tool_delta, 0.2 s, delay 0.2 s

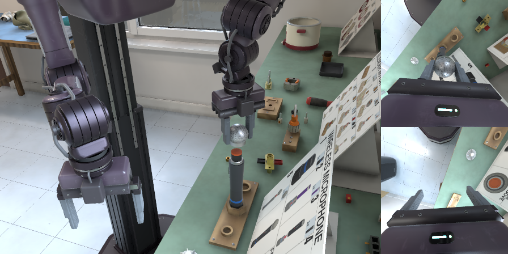R -182 481 479, 0 100 0, 100 0 5, 110. L 84 478 726, 0 100 1, 94 0 34, 48. Base. Camera 1491, -3 52 85, 100 6 0

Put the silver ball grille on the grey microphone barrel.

R500500500 L484489503500500500490 B500500500
